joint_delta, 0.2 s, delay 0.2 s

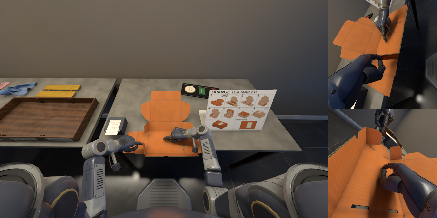R joints -14 5 19 76 51 -77 -91, 409 -64 793, 6 25 -97, 23 94 26, 0, tips 33 78 94, 29 109 121, 5 40 64, -9 37 59, -22 37 54. L joints 3 -18 13 118 34 -82 -64, 319 191 875, 2 6 -100, -66 75 3, 0, tips 33 -78 94, 29 -110 121, 5 -40 64, -10 -38 59, -22 -38 54. Torso joints 670. Base. Head 0 52. Camera 105 0 1525, 62 0 -78, 0 -100 0

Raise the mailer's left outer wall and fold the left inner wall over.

R493497493498473515511500t500500500i499485504m500499500r500500500l500500500 L555377565477674621323500t500500500i500500500m500499499r500500499l500500501 B500500500
